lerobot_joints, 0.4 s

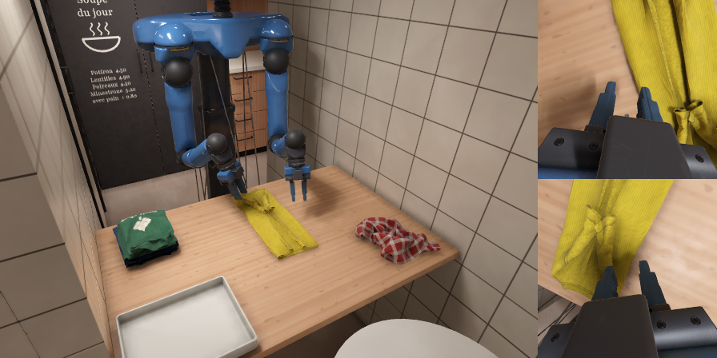R joints -9 -7 135 16 -112 -15, 386 -108 102, 20 29 -94, 55 -82 -14, 32. L joints -18 9 116 -2 -104 -11, 513 80 102, 35 -8 -93, -47 -88 -9, 32. Torso joints 648. Base. Camera 1389 -536 829, -75 41 -52, 48 88 1
{"right_j1.pos": -9.3, "right_j2.pos": -7.4, "right_j3.pos": 134.9, "right_j4.pos": 16.0, "right_j5.pos": -112.1, "right_j6.pos": -15.1, "right_grip.pos": 34, "left_j1.pos": -18.3, "left_j2.pos": 8.8, "left_j3.pos": 116.1, "left_j4.pos": -1.7, "left_j5.pos": -104.1, "left_j6.pos": -11.3, "left_grip.pos": 34, "t1.pos": 647.7, "forward.pos": 0.0, "left.pos": 0.0, "turn_left.pos": 0.0}

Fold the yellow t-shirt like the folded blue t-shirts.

{"right_j1.pos": -9.8, "right_j2.pos": -11.0, "right_j3.pos": 139.8, "right_j4.pos": 8.9, "right_j5.pos": -112.9, "right_j6.pos": -31.7, "right_grip.pos": 34, "left_j1.pos": -14.3, "left_j2.pos": 0.0, "left_j3.pos": 128.5, "left_j4.pos": 0.7, "left_j5.pos": -109.7, "left_j6.pos": -29.2, "left_grip.pos": 34, "t1.pos": 647.7, "forward.pos": 0.0, "left.pos": 0.0, "turn_left.pos": 0.0}
